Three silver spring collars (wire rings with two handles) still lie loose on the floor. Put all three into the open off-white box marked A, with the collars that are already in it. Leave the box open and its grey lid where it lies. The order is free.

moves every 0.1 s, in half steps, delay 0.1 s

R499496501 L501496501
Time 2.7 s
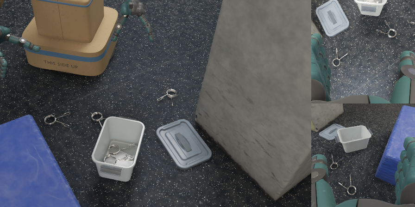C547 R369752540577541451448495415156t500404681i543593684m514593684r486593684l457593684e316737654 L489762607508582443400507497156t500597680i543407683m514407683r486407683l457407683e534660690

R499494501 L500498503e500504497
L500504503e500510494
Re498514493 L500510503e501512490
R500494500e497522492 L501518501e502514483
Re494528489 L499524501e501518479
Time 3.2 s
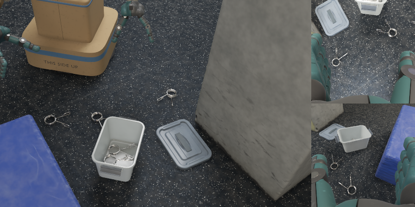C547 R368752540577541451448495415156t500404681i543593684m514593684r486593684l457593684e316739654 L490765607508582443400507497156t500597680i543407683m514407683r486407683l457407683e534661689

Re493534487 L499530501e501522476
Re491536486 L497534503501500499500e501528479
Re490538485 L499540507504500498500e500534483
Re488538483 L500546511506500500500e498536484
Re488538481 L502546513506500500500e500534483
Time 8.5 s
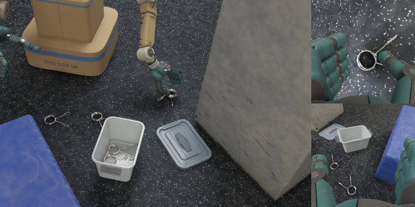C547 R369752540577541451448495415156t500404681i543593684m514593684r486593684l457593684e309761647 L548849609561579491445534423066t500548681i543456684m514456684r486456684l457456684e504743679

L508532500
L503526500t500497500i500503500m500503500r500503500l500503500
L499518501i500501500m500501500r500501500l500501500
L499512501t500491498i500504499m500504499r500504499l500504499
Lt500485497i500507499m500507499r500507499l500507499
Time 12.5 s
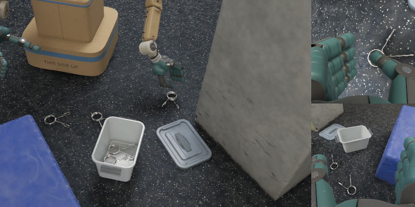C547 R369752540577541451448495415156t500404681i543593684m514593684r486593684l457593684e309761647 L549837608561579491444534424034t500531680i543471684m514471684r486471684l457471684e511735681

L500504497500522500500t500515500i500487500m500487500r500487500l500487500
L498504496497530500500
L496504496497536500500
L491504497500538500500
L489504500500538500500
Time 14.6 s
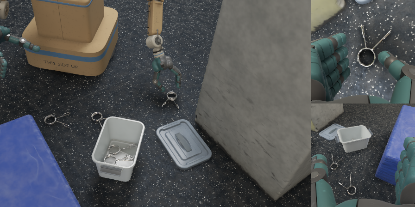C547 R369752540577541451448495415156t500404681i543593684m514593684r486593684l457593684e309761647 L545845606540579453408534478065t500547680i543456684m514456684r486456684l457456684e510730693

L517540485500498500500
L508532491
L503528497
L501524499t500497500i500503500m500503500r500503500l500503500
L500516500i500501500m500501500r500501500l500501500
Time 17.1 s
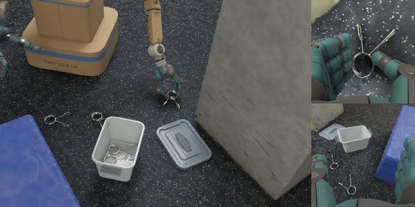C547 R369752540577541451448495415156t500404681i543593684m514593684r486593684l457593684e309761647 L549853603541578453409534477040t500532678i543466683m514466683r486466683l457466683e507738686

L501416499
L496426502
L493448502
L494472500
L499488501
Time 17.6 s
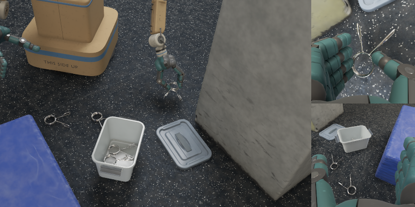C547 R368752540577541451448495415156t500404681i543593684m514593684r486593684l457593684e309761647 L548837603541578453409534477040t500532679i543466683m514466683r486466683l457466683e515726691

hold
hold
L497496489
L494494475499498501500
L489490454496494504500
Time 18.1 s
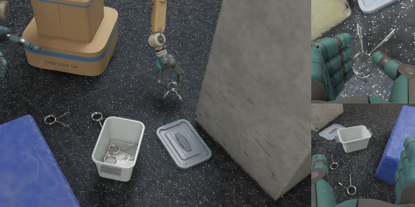C547 R369752540577541451448495415156t500404681i543593684m514593684r486593684l457593684e309761647 L547837600541578453409533476040t500532679i543466683m514466683r486466683l457466683e515726689

L485488437493490504500
L478484416492488506500
L473480406492486509500
L469474399490488510500
L466472399490488510500
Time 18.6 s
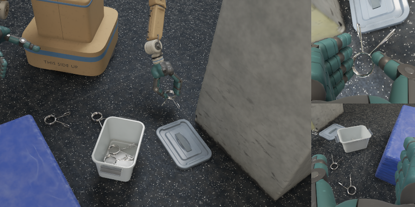C547 R369752540577541451448495415156t500404681i543593684m514593684r486593684l457593684e309761647 L542834580540578452410525465040t500532679i543466683m514466683r486466683l457466683e515731680

L463468402492488512500
L462464403492490512500
L459462406492490512500
L456460409493490513500
L454456412495492514500
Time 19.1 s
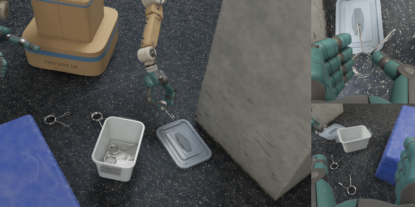C547 R369752540577541451448495415156t500404681i543593684m514593684r486593684l457593684e309761647 L530825550536579451412511453040t500532679i543466683m514466683r486466683l457466683e512738659

L452452414495494514500
L448450418495494514500
L445446418496494516500
L447444422496496516500
L445442424496498516500
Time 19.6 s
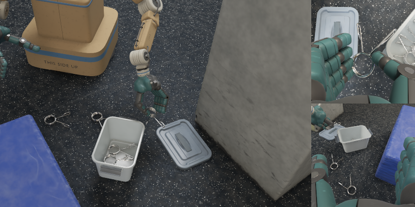C547 R369752540577541451448495415156t500404681i543593684m514593684r486593684l457593684e309761647 L517814529528582450414498448040t500532678i543466683m514466683r486466683l457466683e509739644

L443450427496498516500
L441458425495498517500
L440472427496498519500
L434484427496500519500
L427492426496500519500
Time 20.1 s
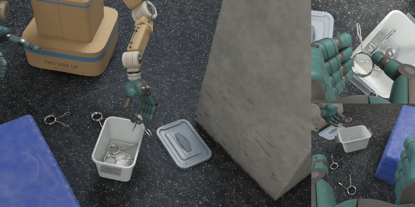C547 R369752540577541451448495415156t500404681i543593684m514593684r486593684l457593684e309761647 L501804509516584448417483447040t500532678i543466683m514466683r486466683l457466683e502739627

L424498429496500516500
L430498440496502513500
L439496454498502511500
L458494469497502509500
L473494482499502504500
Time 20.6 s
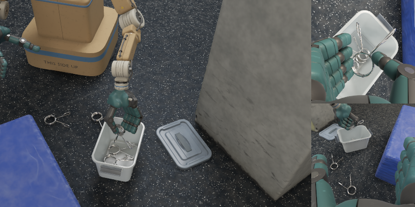C547 R369752540577541451448495415156t500404681i543593684m514593684r486593684l457593684e309761647 L482805492503584446420470448040t500532678i543466683m514466683r486466683l457466683e487741611

L489494495
L497494500499500501500
hold
hold
L499494501
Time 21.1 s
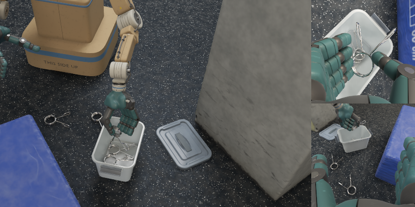C547 R368752540577541451448495415156t500404681i543593684m514593684r486593684l457593684e309761647 L480805490502584446420469449040t500532678i543466683m514466683r486466683l457466683e485741608

hold
hold
L500494503
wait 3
L500500503
L500510503501498501500
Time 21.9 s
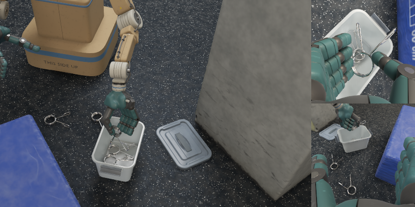C547 R369752540577541451448495415156t500404681i543593684m514593684r486593684l457593684e309761647 L480805490502584446420469449040t500532678i543466683m514466683r486466683l457466683e485741609

L496526504503498503500
L494538503503500503500
L497550506503500503500
L497558506502498504500
L497562506
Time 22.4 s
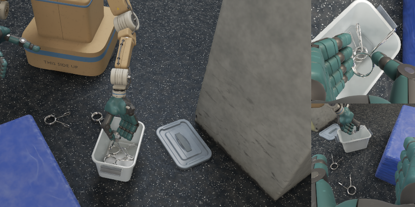C547 R369752540577541451448495415156t500404681i543593684m514593684r486593684l457593684e309761647 L479816491500586448421468448040t500532678i543466683m514466683r486466683l457466683e481742607

L500558503
L500556503500500500500
L500552503
L499542507
L500528508
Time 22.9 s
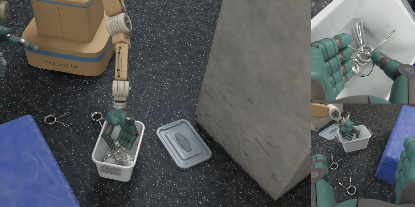C547 R369752540577541451448495415156t500404681i543593684m514593684r486593684l457593684e309761647 L479835491499586448422467447040t500532678i543466683m514466683r486466683l457466683e472741599

L499514507
L499506507t500489498i500505499m500505499r500505499l500507499
Lt500496500i500502500m500502500r500502500l500502500
L499492507501500499500t500501500i500499500m500499500r500499500l500499500
Li500499500m500499500r500499500l500499500
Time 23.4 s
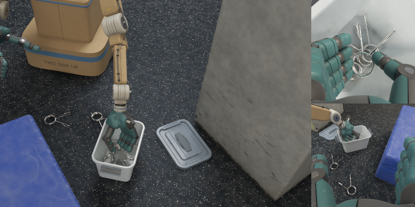C547 R369752540577541451448495415156t500404681i543593684m514593684r486593684l457593684e309761647 L480838491499586448422467447042t500533679i543466683m514466683r486466683l457466683e469739596

Lt500501500i500498500m500498500r500498500l500498500
Lt500502500i500498500m500498500r500498500l500498500
Lt500507500i500494500m500494500r500494500l500494500
Lt500511501i500492500m500492500r500492500l500492500
Lt500511501
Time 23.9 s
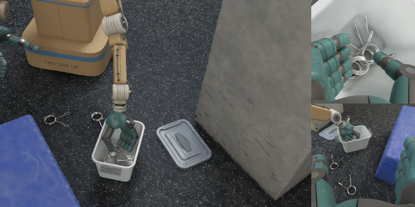C547 R369752540577541451448495415156t500404681i543593684m514593684r486593684l457593684e309761647 L479838491499586449422468447050t500537679i543461684m514461684r486461684l457461684e469739596

hold
hold
Lt500503500
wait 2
L499484504
L497476503
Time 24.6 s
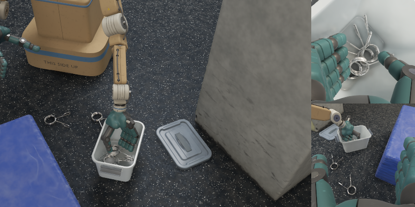C547 R369752540577541451448495415156t500404681i543593684m514593684r486593684l457593684e309761647 L479838491499586449422468447064t500546680i543456683m514456683r486456683l457456683e469739596

L497462500499500501500
L497448500
L499428499
L497414500
L496408504500500500500
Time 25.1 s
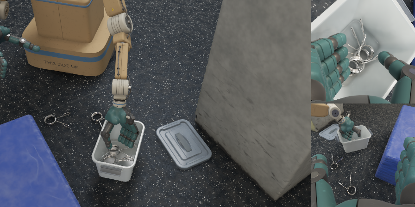C547 R369752540577541451448495415156t500404681i543593684m514593684r486593684l457593684e309761647 L479828490499586448422467447064t500547680i543456683m514456683r486456683l457456683e475742603

L492410509501500499500
L481416518506500497500
L471424531511500494500
L463434548515500490500
L458446559518498484500
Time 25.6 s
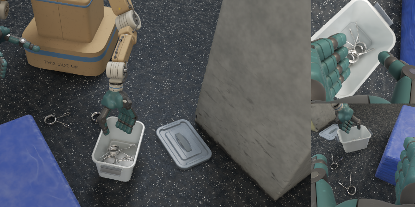C547 R368752540577541451448495415156t500404681i543593684m514593684r486593684l457593684e309761647 L475805495502588452421472445065t500547680i543456683m514456683r486456683l457456683e484742609

L457470569518496481500
L458494573516494480500
L456520576516494477500
L451536578515494476500
L447542579513492477500
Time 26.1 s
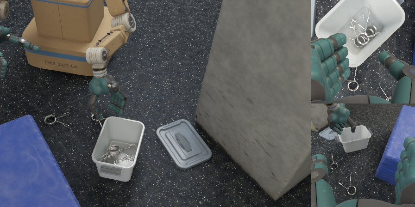C547 R369752540577541451448495415156t500404681i543593684m514593684r486593684l457593684e309761647 L464801516523592467421498439065t500547680i543456683m514456683r486456683l457456683e471753617

L444542585513490477500
L447542582513490477500
L453546576512488478500
L458558568508486480500
L462570558507488481500
